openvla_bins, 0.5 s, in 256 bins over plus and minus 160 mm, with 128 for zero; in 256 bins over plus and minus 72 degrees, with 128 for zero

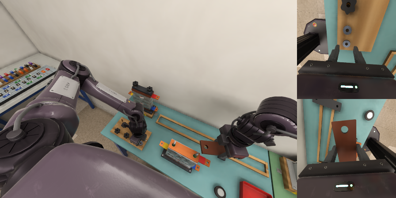R 313 217 491, 0 63 77, -12 77 -63, 55. L -55 261 707, 0 63 77, 48 -68 56, 41. Base. Camera 779, 0 -64 -77

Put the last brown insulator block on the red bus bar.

44 122 134 128 148 152 105 128 128 128 128 128 128 94 128 128 128
